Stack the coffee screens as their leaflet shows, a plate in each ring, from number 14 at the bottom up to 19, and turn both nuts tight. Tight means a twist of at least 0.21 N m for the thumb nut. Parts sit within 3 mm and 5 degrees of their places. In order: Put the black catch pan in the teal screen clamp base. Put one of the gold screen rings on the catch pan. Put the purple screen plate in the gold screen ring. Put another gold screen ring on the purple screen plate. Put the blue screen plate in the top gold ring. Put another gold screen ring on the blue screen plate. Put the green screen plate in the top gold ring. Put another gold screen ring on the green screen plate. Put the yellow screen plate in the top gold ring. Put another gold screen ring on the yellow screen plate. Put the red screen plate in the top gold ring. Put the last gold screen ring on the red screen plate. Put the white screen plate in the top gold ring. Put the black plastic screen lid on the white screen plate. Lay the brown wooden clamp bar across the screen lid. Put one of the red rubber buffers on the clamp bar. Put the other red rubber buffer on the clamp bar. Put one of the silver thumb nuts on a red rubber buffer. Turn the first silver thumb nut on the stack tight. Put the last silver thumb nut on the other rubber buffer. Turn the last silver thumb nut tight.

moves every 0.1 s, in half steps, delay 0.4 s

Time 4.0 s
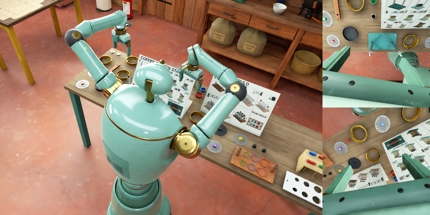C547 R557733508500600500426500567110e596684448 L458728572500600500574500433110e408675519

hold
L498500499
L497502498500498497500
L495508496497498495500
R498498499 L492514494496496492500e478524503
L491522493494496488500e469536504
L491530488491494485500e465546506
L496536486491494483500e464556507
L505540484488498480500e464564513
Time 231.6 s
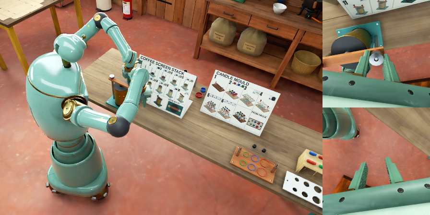C547 R490750480500600500596500527040e471705411 L473768541500600500554500416029e428690593

L497498498503612500500
L497498498503612500500
L497498498503612500500
L497498498503612500500
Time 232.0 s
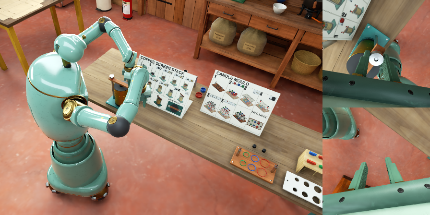C547 R490750480500600500596500527040e471705411 L473768541500600499474500403029e431701599

L497498498503610500500
L497498498501610498500
L497496498501612498500
L497496498501612498500e512552497
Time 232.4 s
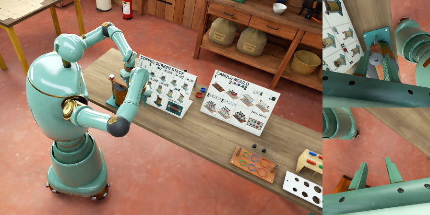C547 R490750480500600500596500527040e471705411 L473768541500600499416500446029e435711603

L497496498501614498500
L497496498501612498500
L497496498501612498500
L497496498501612498500
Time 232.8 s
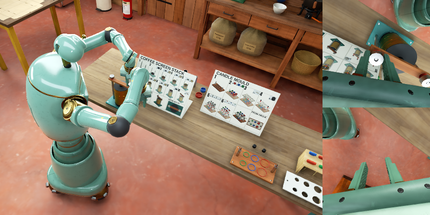C547 R490750480500600500596500527040e471705411 L473768542500600500406500535029e437721603

L497496498501612498500e506528489
L497496498501612498500e503512492
L497496498503610500500e502500497
L497496498503614500500e501496498
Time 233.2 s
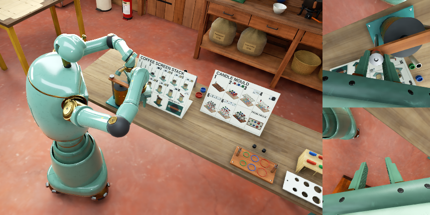C547 R490750480500600500596500527040e471705411 L473769542500600500464500593029e439731602

L497496498503614500500e501496498
L497496498503612500500e500496500
L497496498503612500500e501500498
L497496498503614500500
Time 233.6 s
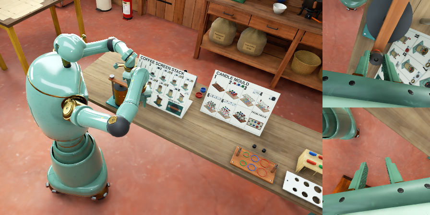C547 R490750480500600500596500527040e472705411 L473769542500600500544500590029e440736601

L497496498501612498500
L497496498501604498500
L497496498501566498500
hold
